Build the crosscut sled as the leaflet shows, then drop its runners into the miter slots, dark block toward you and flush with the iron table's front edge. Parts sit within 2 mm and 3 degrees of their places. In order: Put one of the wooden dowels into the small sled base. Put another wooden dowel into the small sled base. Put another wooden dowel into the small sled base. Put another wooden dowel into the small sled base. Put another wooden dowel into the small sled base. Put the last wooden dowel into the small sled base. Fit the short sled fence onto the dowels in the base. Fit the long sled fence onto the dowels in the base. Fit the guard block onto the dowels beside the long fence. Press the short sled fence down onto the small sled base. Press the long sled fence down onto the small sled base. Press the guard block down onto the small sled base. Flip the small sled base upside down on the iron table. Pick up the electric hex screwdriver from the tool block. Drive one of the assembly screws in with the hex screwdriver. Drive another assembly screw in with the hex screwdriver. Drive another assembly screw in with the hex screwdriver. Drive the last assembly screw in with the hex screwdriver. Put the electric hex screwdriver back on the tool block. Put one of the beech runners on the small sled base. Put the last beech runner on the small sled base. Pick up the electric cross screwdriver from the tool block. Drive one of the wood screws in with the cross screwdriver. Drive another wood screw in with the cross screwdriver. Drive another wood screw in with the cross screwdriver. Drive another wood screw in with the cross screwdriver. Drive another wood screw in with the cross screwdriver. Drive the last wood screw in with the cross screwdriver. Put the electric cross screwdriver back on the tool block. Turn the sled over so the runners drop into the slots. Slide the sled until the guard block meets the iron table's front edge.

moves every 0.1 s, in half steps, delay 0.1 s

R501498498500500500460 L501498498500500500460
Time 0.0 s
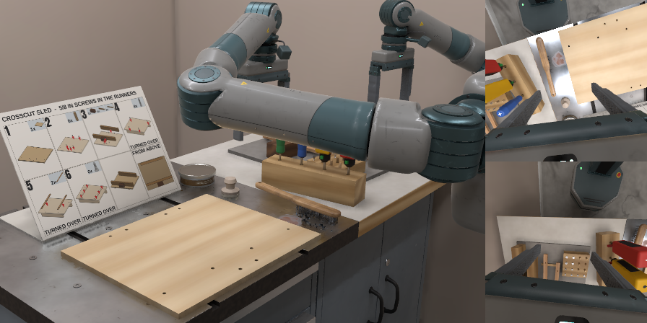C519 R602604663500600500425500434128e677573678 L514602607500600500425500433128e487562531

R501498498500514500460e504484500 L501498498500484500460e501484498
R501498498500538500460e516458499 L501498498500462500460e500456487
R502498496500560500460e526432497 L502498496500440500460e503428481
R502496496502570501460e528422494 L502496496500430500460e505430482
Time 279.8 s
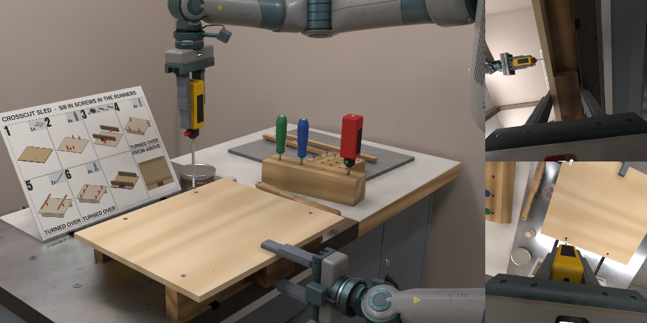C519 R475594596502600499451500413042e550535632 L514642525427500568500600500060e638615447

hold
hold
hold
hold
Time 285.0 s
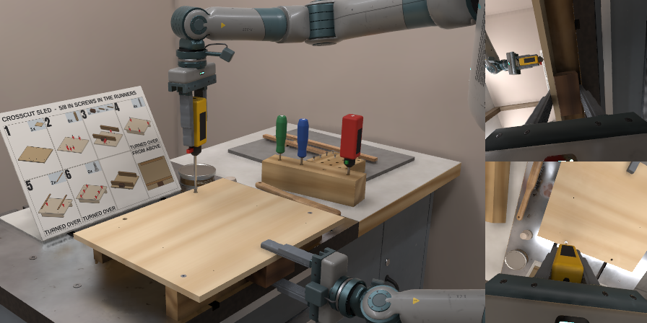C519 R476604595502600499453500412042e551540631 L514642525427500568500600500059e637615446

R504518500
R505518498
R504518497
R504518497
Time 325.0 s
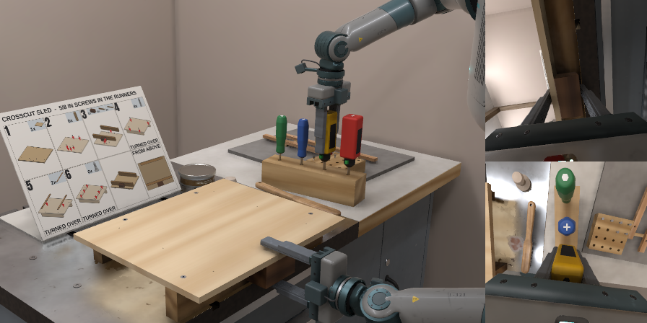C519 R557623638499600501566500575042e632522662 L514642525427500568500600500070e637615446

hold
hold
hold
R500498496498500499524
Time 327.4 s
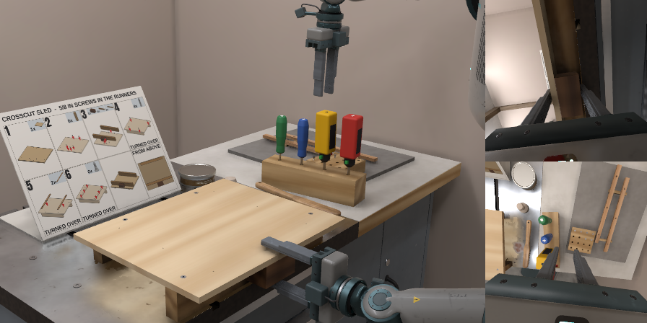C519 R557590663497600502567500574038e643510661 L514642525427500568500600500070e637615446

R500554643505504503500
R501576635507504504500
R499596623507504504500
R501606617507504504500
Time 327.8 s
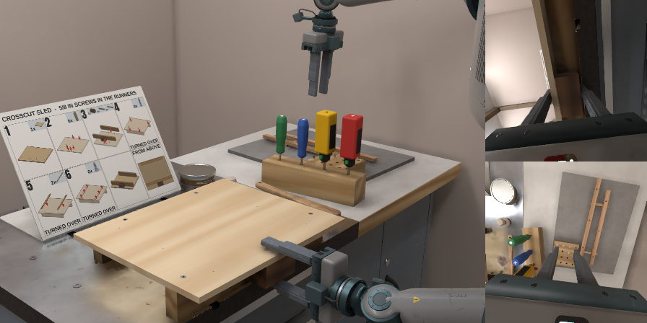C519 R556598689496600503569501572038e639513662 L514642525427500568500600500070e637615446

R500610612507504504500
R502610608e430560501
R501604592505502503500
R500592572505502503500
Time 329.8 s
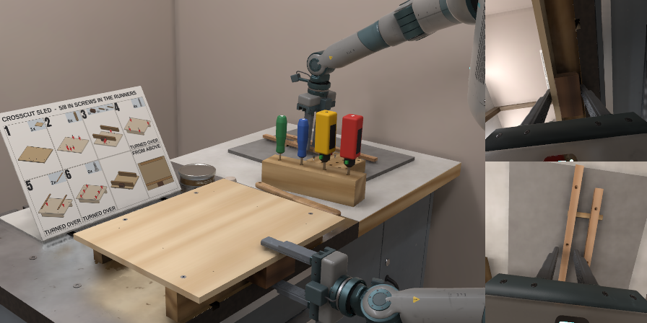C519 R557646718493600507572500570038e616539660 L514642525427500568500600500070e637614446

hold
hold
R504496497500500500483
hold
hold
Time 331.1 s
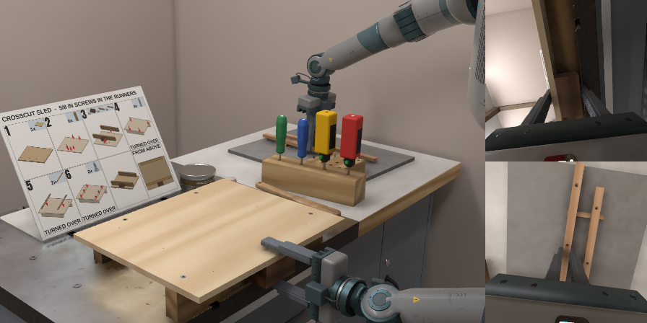C519 R557646718493599508572500570017e615539660 L514642525427500568500600500070e637614447

R500436496
R498434490
R494430481
R480416452
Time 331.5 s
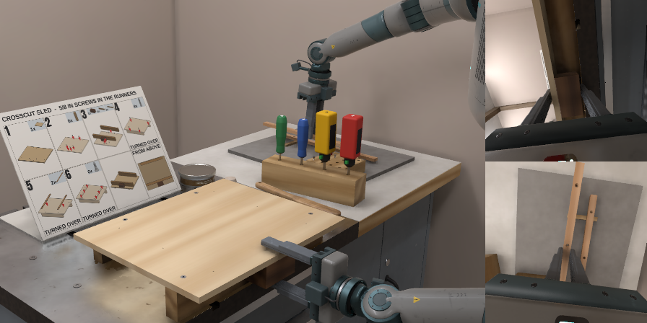C519 R557635718493599508572500570017e620533661 L514642525427500568500600500070e637614447

R468400421
R458386401
R456382393497498501500
R456382393
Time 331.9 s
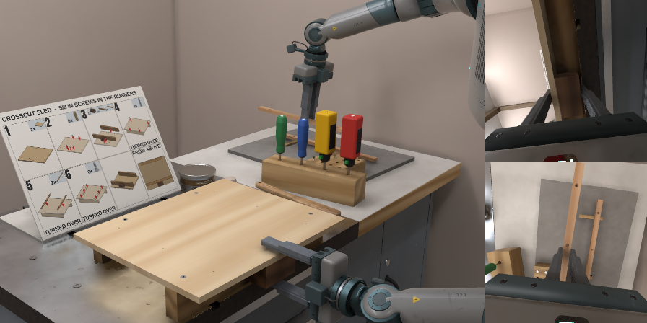C519 R551619705493599508572499570017e627524662 L514642525427500568500600500070e637614447

R454384392498498499500
R454390387498498499500
R449396383
R446416372
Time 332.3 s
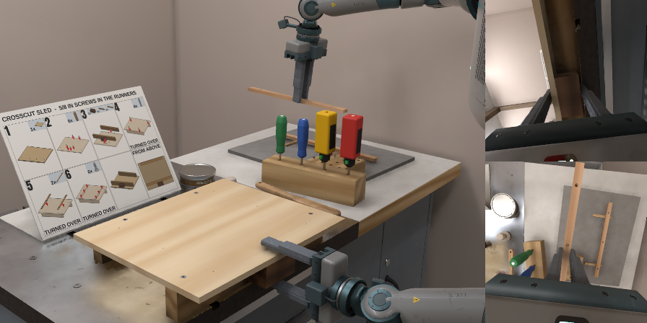C519 R543599687493599508571500571017e630519663 L514642525427500568500600500070e637614447

R441438363498498499500
R438466352e439520501
R434482350e427522499
R435494349498498499500e413530494
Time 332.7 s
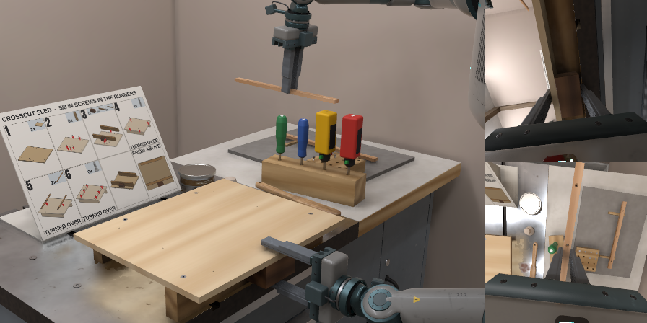C519 R533590663493599508570500571017e624521663 L514642525427500568500600500070e637614447

R435496349e406532491
R437498350e398538485
R437498350500498500500
R435498349
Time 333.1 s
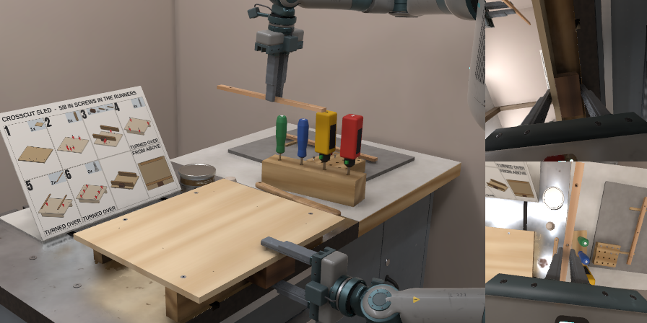C519 R522589638493599507570500572017e608526661 L514642525427500568500600500070e637614447

R435498349499498502500
R435498349499498502500
R437496350
R437496350500496500500e369524436
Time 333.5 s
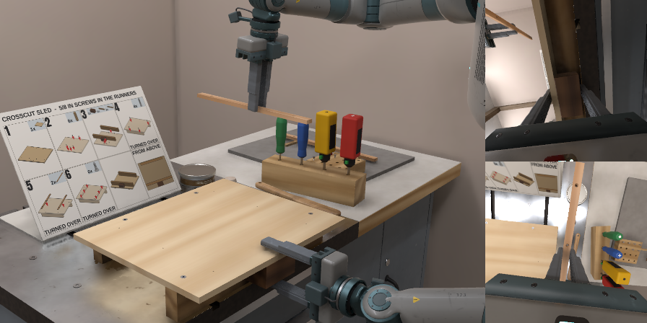C519 R510589612492599507569500572017e587533655 L514642525427500568500600500070e637614447

R437496350
R437498350e372508420
R437498350e377492416
R437498350499498502500e381488407
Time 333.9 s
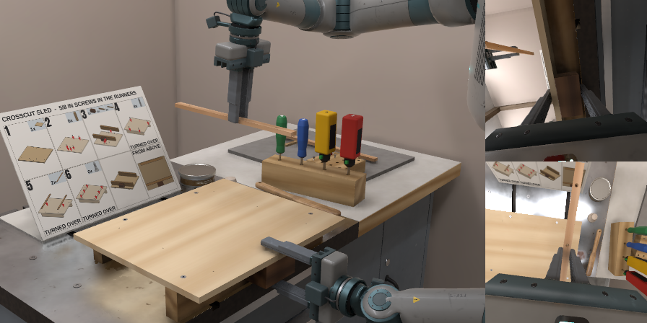C519 R499589586493599507568499573017e564537643 L514642525427500568500600500070e637615446

R436498351
R438508352
R439524355499498502500
R442550361
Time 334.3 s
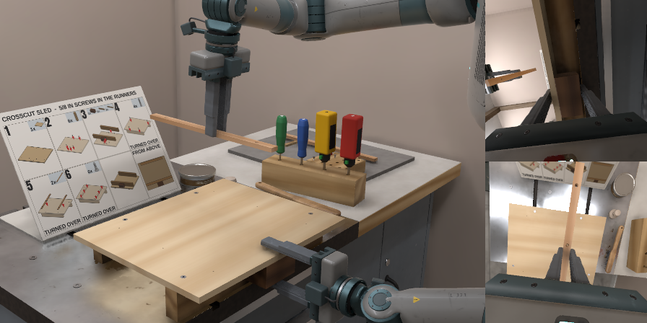C519 R487590561493599507567500574017e544536625 L514642525427500568500600500070e637614447

R447574370
R450594381499498502500
R455606390
R455610394
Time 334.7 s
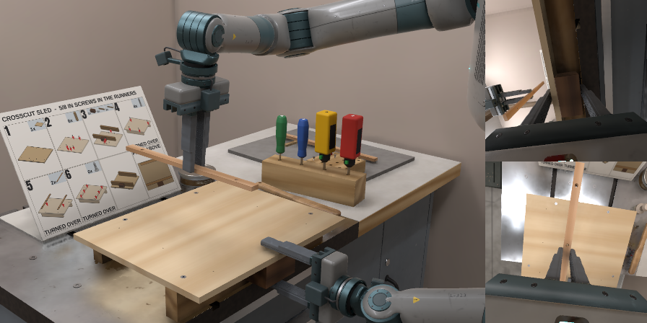C519 R478603538493600507567499575017e532542605 L514642525427500568500600500070e637614447

R457612398
R464604412
R473594433499498502500
R485576463
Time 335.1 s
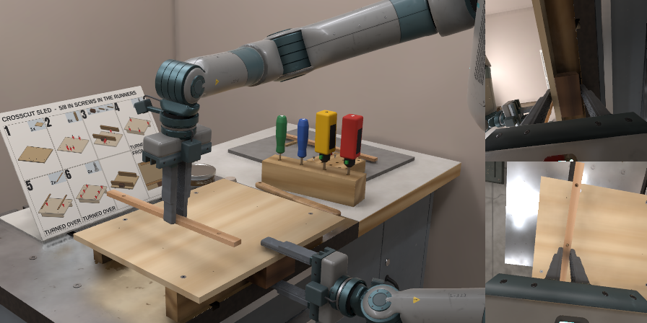C519 R470622521493600507566499575017e527552586 L514642525427500568500600500070e637614447

R494560486
R500536500
hold
hold
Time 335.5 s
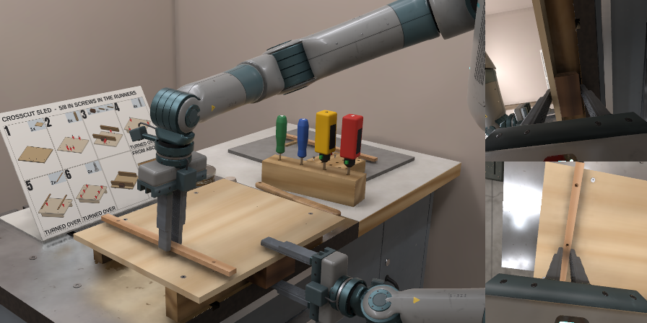C519 R469632518493600506566500575017e527557579 L514642525427500568500600500070e637614447

hold
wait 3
R504500502
hold
hold
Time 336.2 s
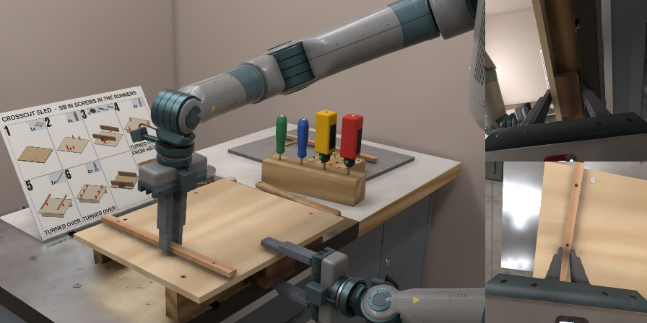C519 R469633518493600506566500575017e528557579 L514642525427500568500600500070e637614447

R502498501
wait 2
R501500498502502501500
R501502498
R501506498
R500508500
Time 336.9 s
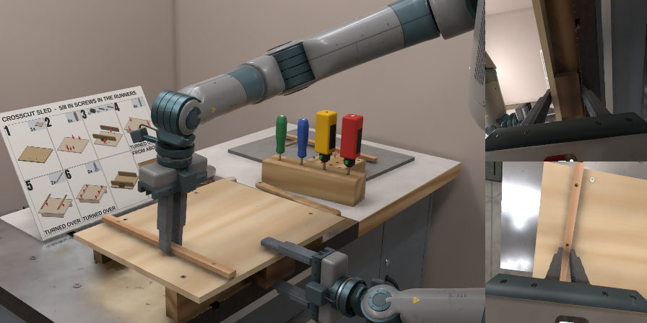C519 R469633518493599507566500575017e528558579 L514642525427500568500600500070e637614447

hold
R503502499
hold
hold
hold
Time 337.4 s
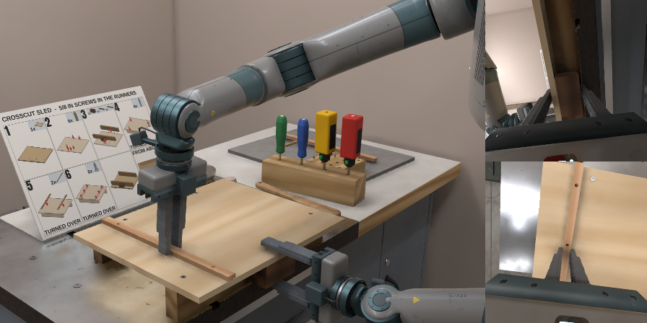C519 R469634518493599507567500575017e528558579 L514642525427500568500600500070e637614447

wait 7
R503500499500500500517
hold
hold
R503498499
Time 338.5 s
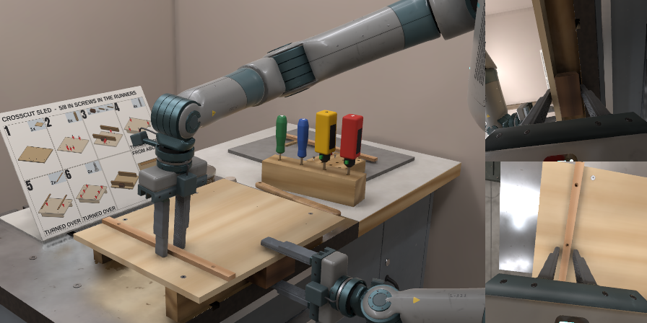C519 R469635518493599507567500575034e528558579 L514642525427500568500600500070e637614447

R503490499
R503476499
R503462499
R502456501
R505452507500500500504
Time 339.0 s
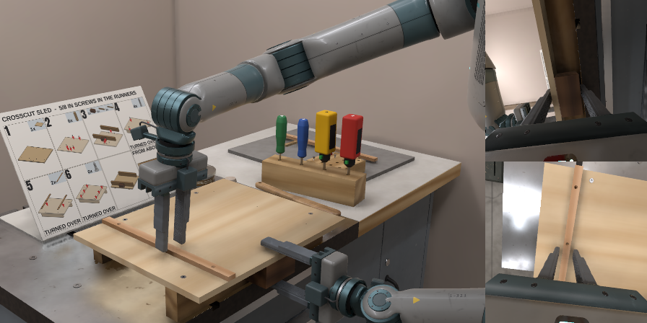C519 R469631518493599507567500575034e527557579 L514642525427500568500600500070e637614447

R511448519
R527450549
R549456590
R567462625500502500500
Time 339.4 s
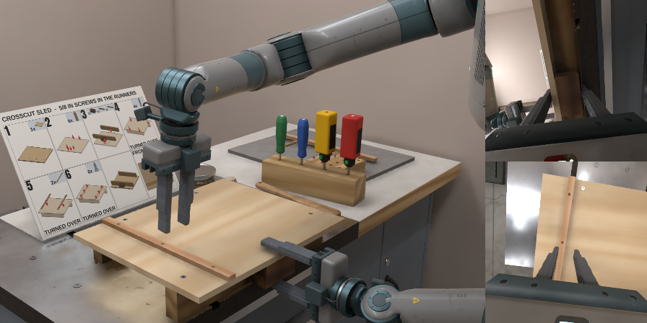C519 R471622523492599507566500575038e527553584 L514642524427500568500600500070e637614447

R577466642
R579468645
R579468645
R578468642e586472631
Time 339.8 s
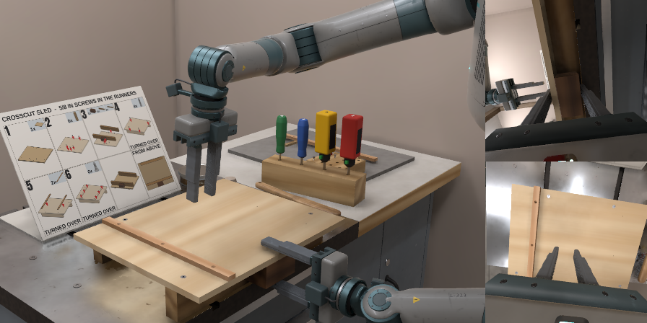C519 R484617547492599507567501574038e537551608 L514642525427500568500600500070e637614447

R578468642e594466625
R578468642501502498500
R577468644
R577468644
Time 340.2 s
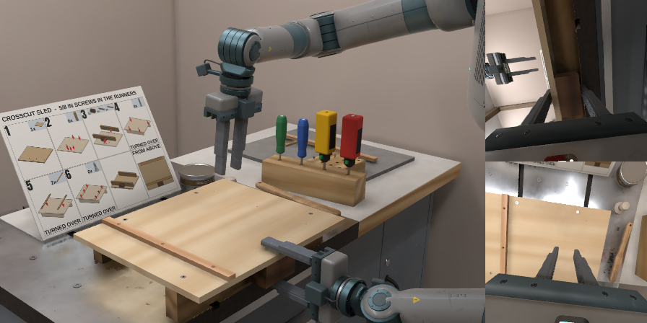C519 R497611572491599507567501574038e553546631 L514642525427500568500600500070e637615446

R578466642
R577466642
R577466640e629450574
R577468642501502498500e634444567
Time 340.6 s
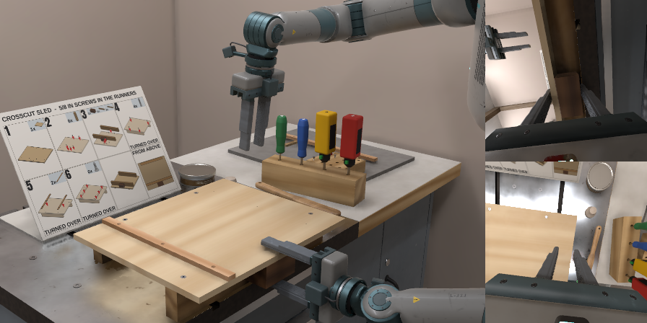C519 R510606597492599507568501574038e575540648 L514642525427500568500600500070e637615446

R577468640
R577468642
R577468642
R578470642
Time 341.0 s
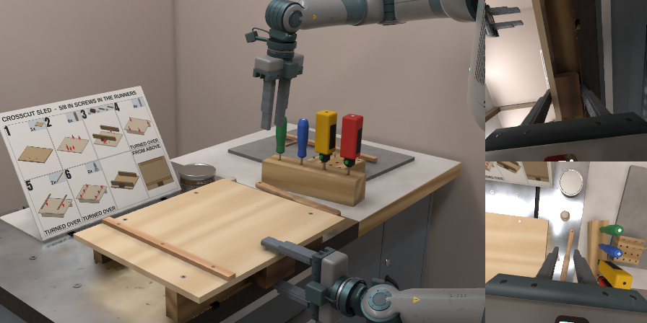C519 R523601622492599507568500573038e599530659 L514642525427500568500600500070e637615446

R578476642
R578484642
R578490642
R577494644502502501500
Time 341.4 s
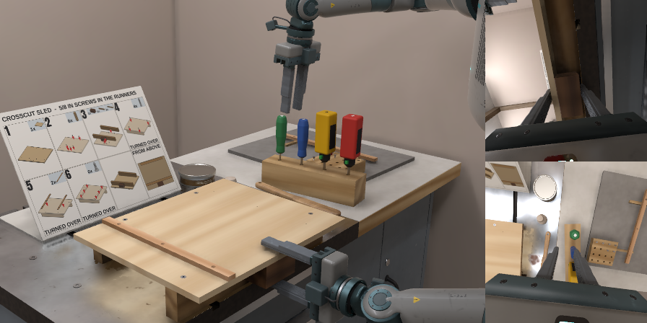C519 R536597648492599507568500573038e621522663 L514642525427500568500600500070e637615446

R577496644
R577496644
R578498642
R578506642
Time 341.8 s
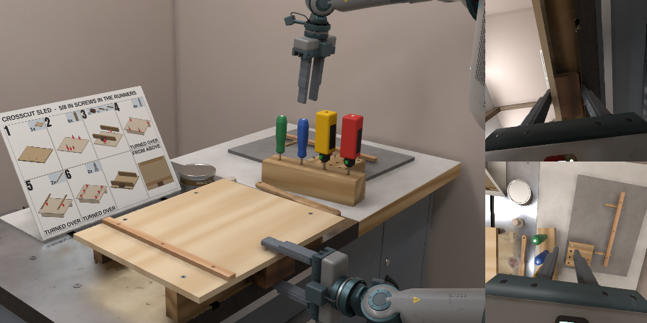C519 R549597673492599507569501573038e636515662 L514642525427500568500600500070e637615446

R577520640501502498500
R573542635
R568568624
R563590615
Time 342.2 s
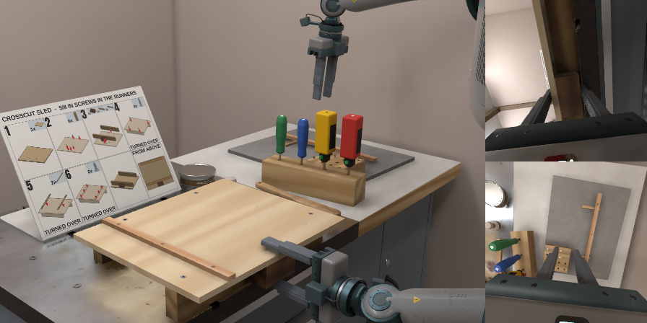C519 R562602698493600506569501572038e642512661 L514642525427500568500600500070e637615446

R559606606504502502500
R551608595
R544602578
R530586551
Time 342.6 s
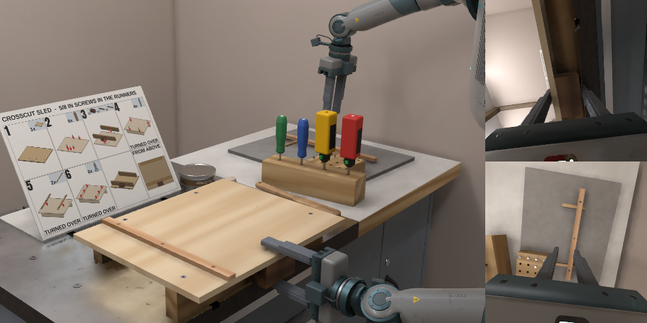C519 R572620716492600506570501572038e638517662 L514642525427500568500600500070e637615446

R517570524503500499500
R504548504
R501524498
hold
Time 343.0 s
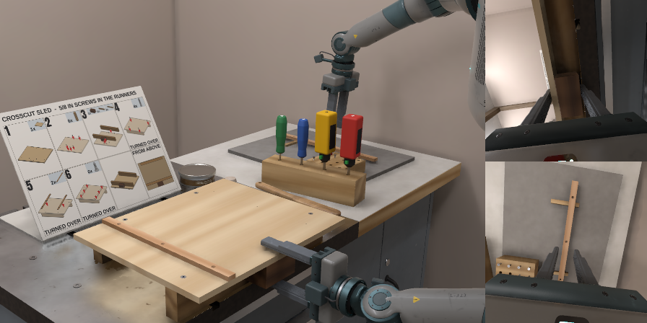C519 R575632722493599507570500572038e632523662 L514642525427500568500600500070e637615446

hold
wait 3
R500498496
R499496493
hold
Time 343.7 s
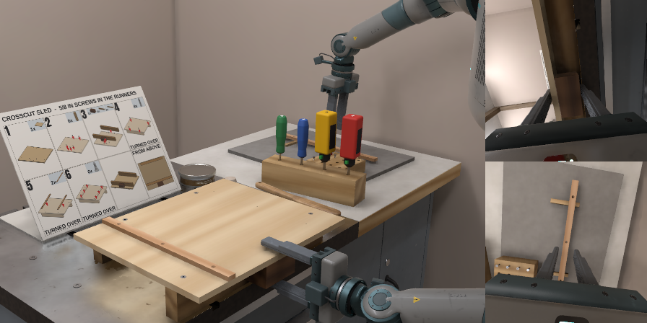C519 R575632722493599507570500572038e631524662 L514642525427500568500600500070e637615446

hold
hold
hold
R501526498e480510499
R503554499
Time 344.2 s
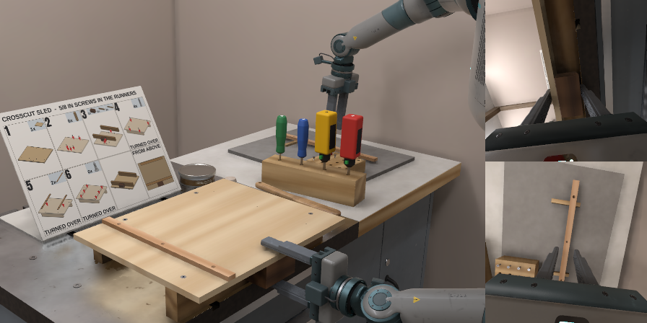C519 R574632721493599507570500572038e631524662 L514642525427500568500600500070e637615446

R501568498
R503560499
R504546497
R504534497
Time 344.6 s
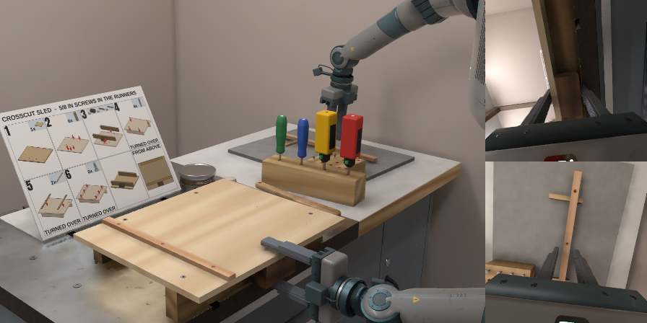C519 R574642721493599507570500572038e626529662 L514642525427500568500600500070e637615446

R504518497
hold
hold
hold
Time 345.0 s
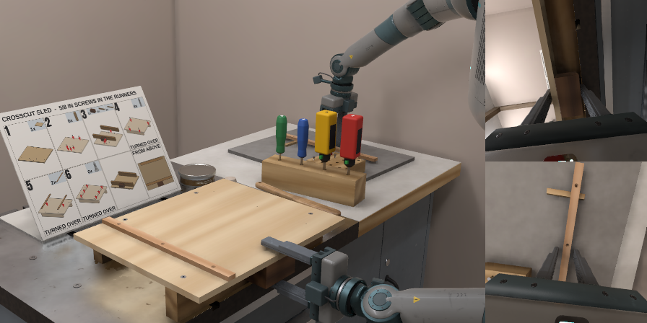C519 R575647721493599507570500572038e624532662 L514642525427500568500600500070e637614446

R502496496500500500483
hold
hold
R501496498
R501496498500500500479
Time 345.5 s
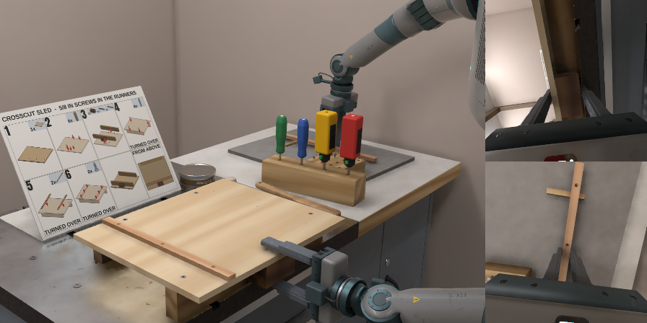C519 R575647721493599507570500572021e624531662 L514642525427500568500600500070e637614446

hold
hold
hold
R502478496
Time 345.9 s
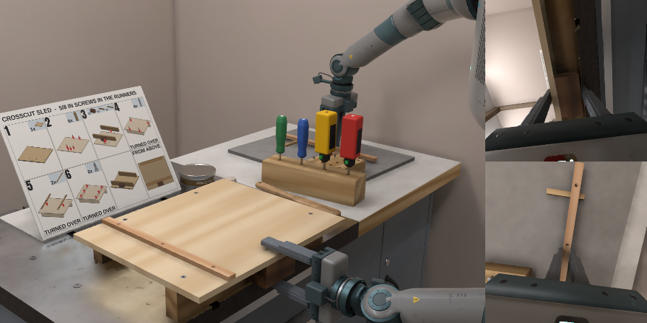C519 R575647721493599507570500572017e624532661 L514642525427500568500600500070e637614446

R502458496
R501442498
R500438496
R498434490
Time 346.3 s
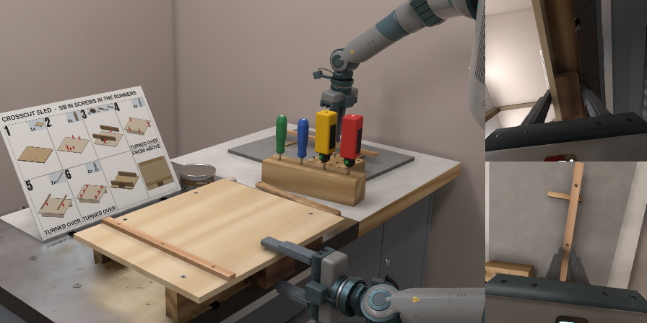C519 R575642721493599507570500572017e626528662 L514642525427500568500600500070e637614446

R495430479
R484416452
R471400420500498500500
R462386398
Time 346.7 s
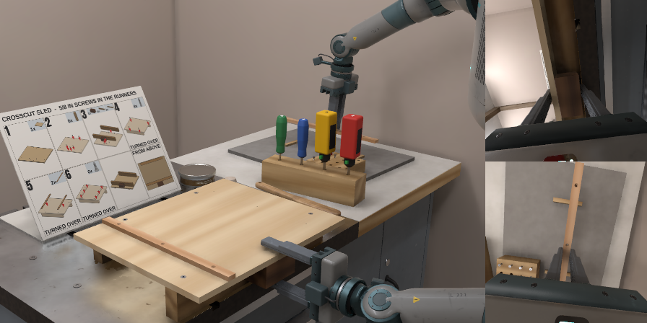C519 R573631719493599507570500572017e633522662 L514642525427500568500600500070e637614446

R459382390
R460382388
R459384390
R458390387
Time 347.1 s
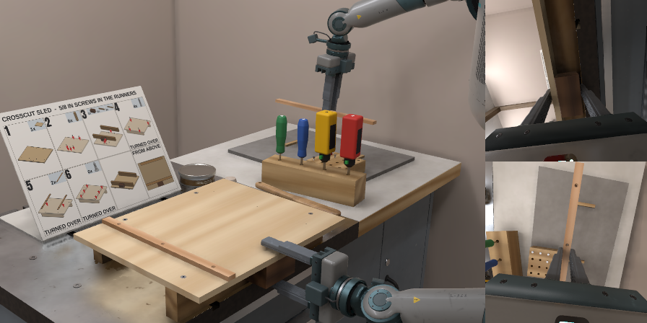C519 R566611701493599508569499572017e643513661 L514642525427500568500600500070e637614447

R455398381497498501500
R451418370
R448438359
R445466351
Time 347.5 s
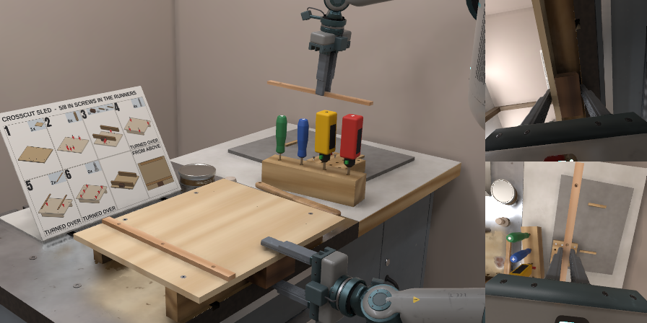C519 R559593681492599508569500573017e646510660 L514642525427500568500600500070e637615447

R440484347498498499500
R440496344
R441498345
R441498345e402540509
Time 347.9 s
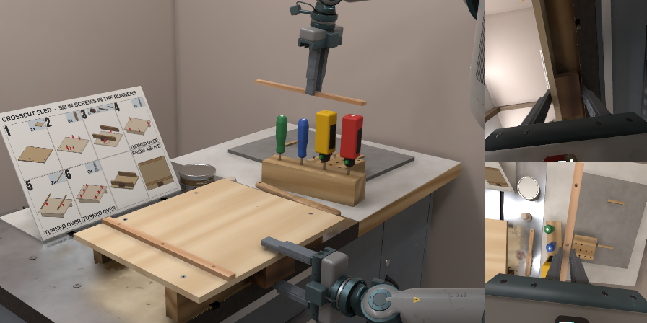C519 R549589656492599508568499573017e637514662 L514642525427500568500600500070e637615447

R443498346e391538503
R443496346498498499500
R443498346
R442510348
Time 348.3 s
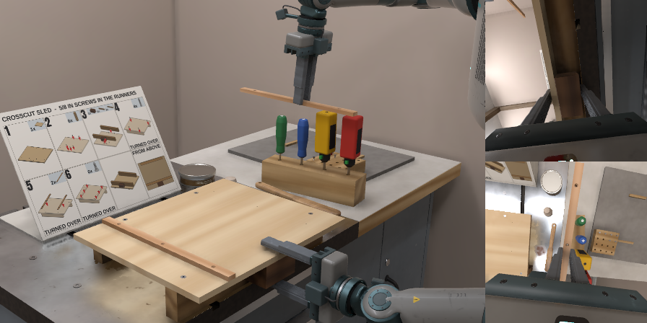C519 R538589630492599508568500573017e619521663 L514642525427500568500600500070e637615447

R443526350
R448550359
R452572368499498502500
R457594380
